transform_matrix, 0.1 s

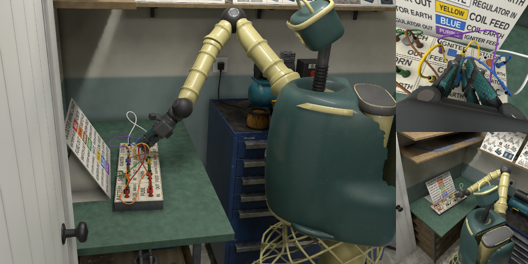R 709 -114 98, 67 21 -71, 29 -96 0, 11. Base. Camera 211 1372 813, 16 -91 -38, -98 -19 4
matrix: 0.684 0.290 0.669 0.709 0.204 -0.957 0.206 -0.114 0.700 -0.004 -0.714 0.098; gripper: 0.011
base: 0.000 0.000 0.000

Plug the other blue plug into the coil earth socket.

matrix: 0.681 0.291 0.672 0.709 0.204 -0.957 0.208 -0.113 0.704 -0.005 -0.711 0.096; gripper: 0.007
